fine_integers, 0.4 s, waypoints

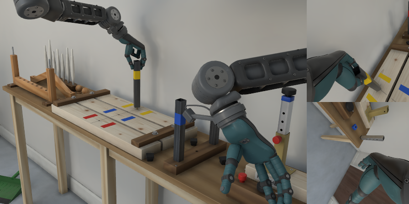R -235 -245 197, -76 -11 -64, 45 -79 -41, 96, tips 15 -12 123, 21 106 124, 4 106 125, -13 107 122. L 544 234 225, -1 1 -100, -53 85 1, 10, tips 18 -35 123, 22 -68 126, 5 -51 121, -10 -43 56. Base. Camera -816 -217 565, 91 25 -33, 27 -96 1
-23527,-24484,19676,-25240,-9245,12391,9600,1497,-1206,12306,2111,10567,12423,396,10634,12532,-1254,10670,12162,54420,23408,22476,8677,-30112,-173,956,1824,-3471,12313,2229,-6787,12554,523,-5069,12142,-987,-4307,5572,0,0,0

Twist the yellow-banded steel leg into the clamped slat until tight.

-23485,-24570,19695,-25252,-9243,12401,9600,1492,-1200,12307,2112,10562,12425,393,10631,12533,-1256,10666,12164,54560,22588,22355,-3739,-31052,-175,0,1538,-7608,9799,1978,-3608,11144,528,-4844,12040,-986,-4315,5574,-2,2,-1
